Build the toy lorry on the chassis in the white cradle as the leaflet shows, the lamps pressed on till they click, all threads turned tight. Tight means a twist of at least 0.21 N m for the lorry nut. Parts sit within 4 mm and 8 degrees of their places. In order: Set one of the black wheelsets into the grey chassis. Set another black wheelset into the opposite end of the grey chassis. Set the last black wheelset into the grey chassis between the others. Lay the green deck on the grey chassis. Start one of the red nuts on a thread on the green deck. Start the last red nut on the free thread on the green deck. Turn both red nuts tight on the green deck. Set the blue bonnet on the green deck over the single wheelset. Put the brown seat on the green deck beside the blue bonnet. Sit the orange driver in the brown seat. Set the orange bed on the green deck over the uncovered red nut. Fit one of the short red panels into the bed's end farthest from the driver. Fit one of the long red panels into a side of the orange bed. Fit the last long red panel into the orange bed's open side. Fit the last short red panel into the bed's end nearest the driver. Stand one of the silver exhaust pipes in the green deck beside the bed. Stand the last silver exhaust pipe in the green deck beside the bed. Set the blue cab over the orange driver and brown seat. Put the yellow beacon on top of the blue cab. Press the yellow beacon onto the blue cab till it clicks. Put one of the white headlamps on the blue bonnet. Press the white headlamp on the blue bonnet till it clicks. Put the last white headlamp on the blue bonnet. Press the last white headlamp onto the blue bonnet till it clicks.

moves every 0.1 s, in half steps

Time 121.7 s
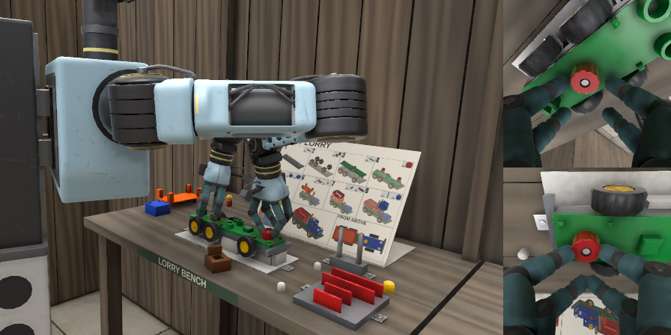C510 R519575478514598516426500567019t518482630i519517630m481505630r481496630e534502399 L478575505479598497517500402034t518525631i519475631m481475631r481525631e433517559

R500498498500502500500i498463476
Ri498463476 L498498498
Ri498463476
Ri498463476
Ri498463476 L502498500
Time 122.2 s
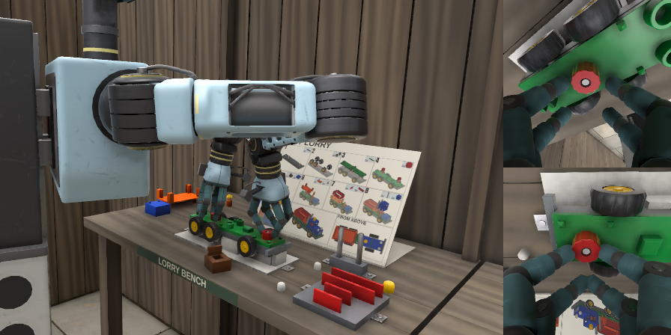C510 R519575478514598516426500567019t518482630i519517630m481505630r481496630e534502399 L477575505480598496522500403034t518525631i519475631m481475631r481525631e433517559

Ri498463476 L504500502500502500500
Ri498463476
Ri498463476 L502500500
Ri498463476
Ri498463476
Ri498463476
Ri498463476
Ri498463476
Ri498463476
Ri498463476 L501498496
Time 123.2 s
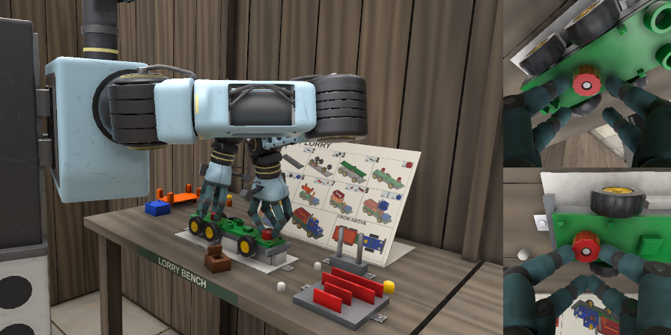C510 R519575478514598515426500567019t518482630i519517630m481505630r481496630e534502399 L478575505480598496522500402034t518525631i519475631m481475631r481525631e433517559

Ri498463476
Ri498463476
Ri498463476
Ri498463476
Ri497463476
Ri497463476
Ri497463476 Lt500495500i500505500m500505500r500495500
Ri497463476
Ri497463476 Lt500495500i500505500m500505500
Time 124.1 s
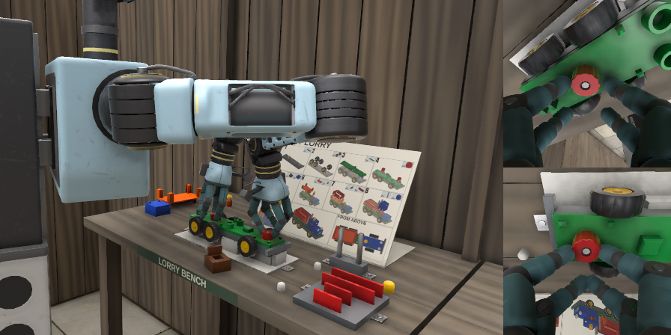C510 R519575478514598515426500567019t518482630i519517630m481505630r481496630e534502399 L478575505480598496522500402028t518522631i519477631m481478631r481522631e433517558

Ri497463476 Lt500495500i500499500m500505500r500495500
Ri497463476 Lt500495500i500499500m500505500r500495500
Ri497463476 Lt500499500m500505500
Ri497463476 Lm500505500r500495500
Ri497463476 Lm500505500r500495500
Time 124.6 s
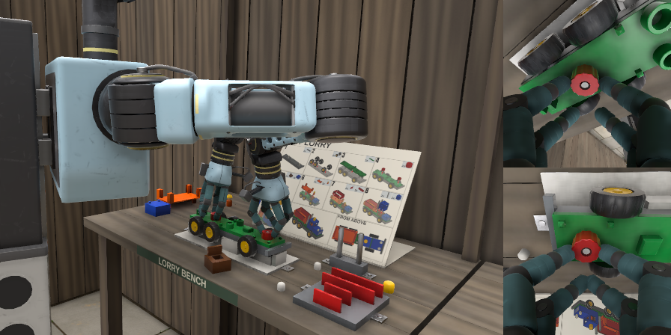C510 R519575478514598516426500567019t518482630i519517630m481505630r481496630e534502399 L478575505480598496521500402026t518519632i519476631m481485631r481516631e433517558

Ri497463476 Lm500505500
R502498498i497463476 Lm500505500r500495500
Ri497463476 Lm500505500r500495500
Ri497463476 Lm500505500r500495500
Ri497463476 Lm500505500r500495500
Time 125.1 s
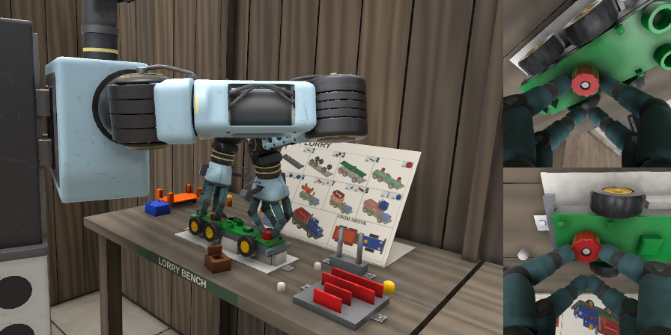C510 R519575478514598516426500567019t518482630i519517630m481505630r481496630e534502399 L478575505480598496521500402027t518519632i519476631m481492631r481509631e433517558

Rt501522491i497463476 Lt500498500i500501500m500502500r500497500
Ri497463476 Lt500489496i500516495m500513493r500487493
Ri497463476 Lt500483493i500525490m500522487r500479487
Rt501522490i497463476 L498500500500504498500t500487495i500519493m500517490r500483490
Ri497463476 L500500502500514498500t500487495i500520493m500518490r500483491
Ri497463476 L499500504500522498500t500486495i500521492r500482490
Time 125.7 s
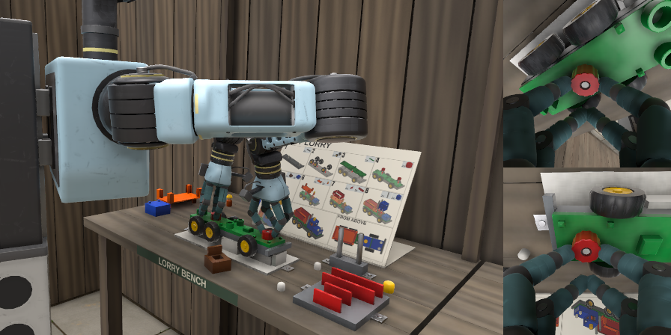C510 R519575478514598515426500567019t518482630i519517630m481505630r481496630e534502399 L478575505480598496519500402022t518517631i519479631m481495630r481505630e433517559

Ri497463476 L499500504500528500500i500522492m500519489
Ri497463476 L499500504500530500500t500483493i500525489m500523486r500478487
Ri497463476 L499500504500530500500t500480492i500529487m500526483r500475484
Ri497463476 L499498504500530500500t500478490i500532484m500529480r500471481
Ri497463476 L499498504500532500500t500476488i500535481m500532476r500469477
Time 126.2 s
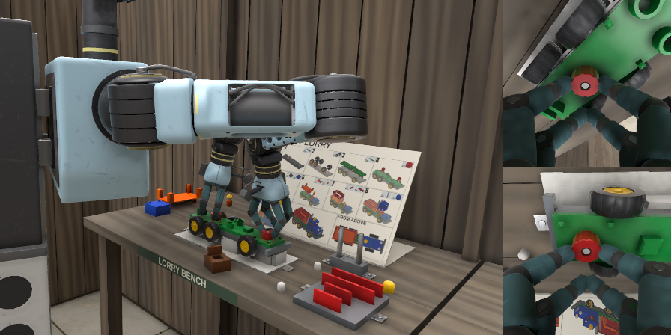C510 R519575478514598515426500567019t518482630i519517630m481505630r481496630e534502399 L478575506480598500499500400020t519516630i519480631m481495630r481505630e434516558

Ri497463476 L499498504500532500500t499474486i500538478m500534473r500466474
Ri497463476 L499500504500532500500
R500500498500500500500i497463476 L500500498500498500500t499475487
Ri497463476
Ri497463476
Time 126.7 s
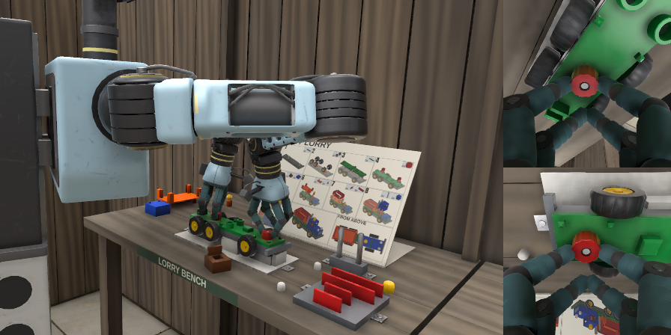C510 R519575478514598515426500567019t518482630i519517630m481505630r481496630e534502399 L478575506480598502489500401019t519515630i519480631m481495630r481505630e434516558

Ri497463476
Ri497463476
Ri497463476
Ri497463476 L500498502500510500500
Ri497463476 L499498504502522500500
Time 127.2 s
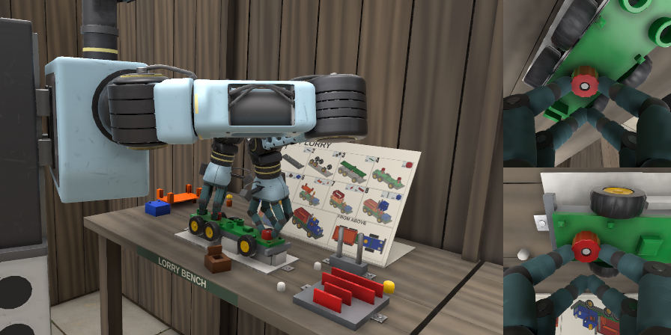C510 R519575478514598515426500567019t518482630i519517630m481505630r481496630e534502399 L478575506480598502489500401019t519515630i519480631m481495630r481505630e434516558

Ri497463476 L499498504502530500500
Ri496463476 L499498504502534500500
Ri496463476 L499498504500528500500
Ri496463476
Ri496463476
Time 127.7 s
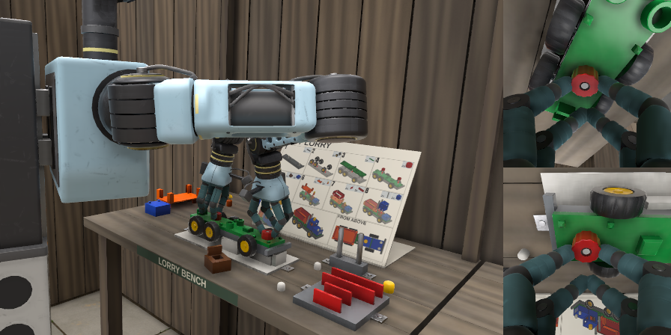C510 R519575478514598515426500567019t518482630i519517630m481505630r481496630e534502399 L478575507480598506472500404019t520515630i519480631m481495630r481505630e435516558

Ri496463476
Ri496463476
Ri496463476 Li501538478
Ri496463476 L500498500500506500500i501538478
Ri496463476 L500498502500512500500i501538478
Ri496463476 L500498502500516500500i502538478
Ri496463476 L500498502502514500500i502538478
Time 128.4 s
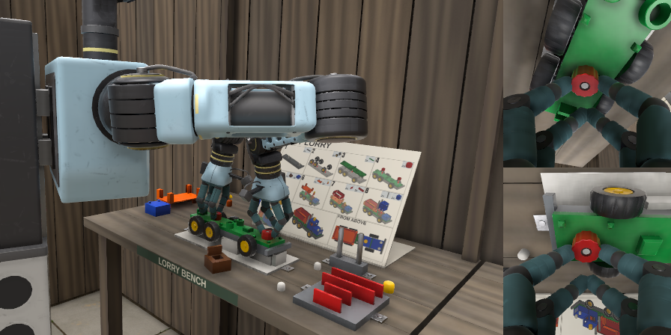C510 R519575478514598515426500567019t518482630i519517630m481505630r481496630e534502399 L478575507480598506468500405019t520515630i519480631m481495630r481505630e435516558

Ri496463476 Li502538478
Ri496463476 Li502538477
Ri496463476 L500500500i502538477
Ri496463476 Lt498476488i502538477
Ri496463476 L498500500500500500500i502538477
Ri496463475 Li502538477
